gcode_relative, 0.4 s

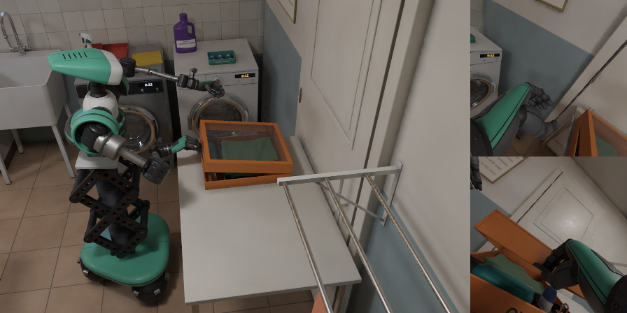R 455 23 128, 88 3 -47, 46 2 89, 4, tips 15 35 125, 20 55 125, 4 55 126, -12 54 122, -27 51 108. L 598 365 230, 68 -54 -49, -62 -79 1, 31, tips 15 -24 124, 21 -70 126, 4 -70 126, -12 -70 121, -27 -72 109. Base. Camera 479 -1726 1418, 7 78 -62, 99 -10 -1

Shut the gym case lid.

T1 G91 G1 X-2.3 Y-1.0 Z-9.6 A0.3 B-0.7 C0.2 S0.0
